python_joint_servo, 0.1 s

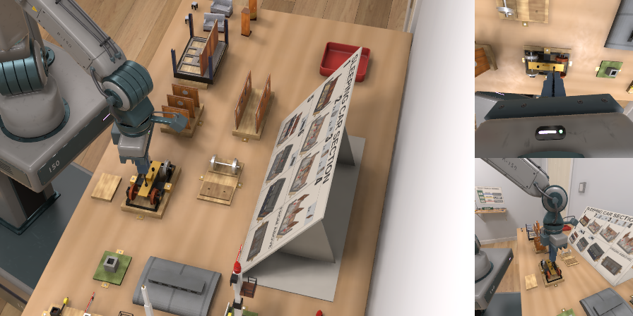R joints 43 10 38 118 -7 55 151, 453 -56 110, 0 1 -100, 47 -88 -1, 2. Torso joints 385. Camera 1103 -671 1190, -36 52 -77, 83 55 -1
arm.servo_j([0.745, 0.171, 0.660, 2.054, -0.120, 0.955, 2.633])
arm.gripper.move(0.002)
torso.move(0.385)

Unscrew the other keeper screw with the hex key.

arm.servo_j([0.741, 0.176, 0.657, 2.058, -0.124, 0.947, 2.654])
arm.gripper.move(0.000)
